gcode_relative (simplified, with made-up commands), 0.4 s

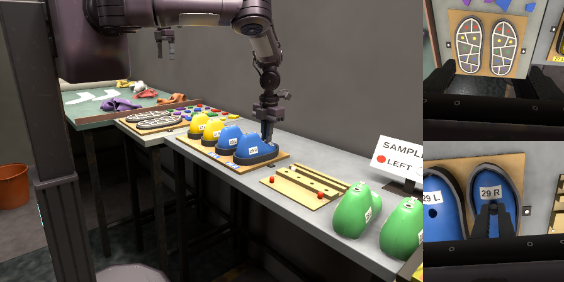R 554 -254 76, 0 -1 -100, 2 -100 1, 12. L 482 358 328, 0 0 -100, 0 -100 0, 110. Base. Camera -178 -926 430, 55 76 -35, 81 -59 0

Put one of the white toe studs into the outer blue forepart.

T1 G91 G1 X-0.3 Y0.3 Z1.1 A0.2 B0.0 C-0.1 S22.5
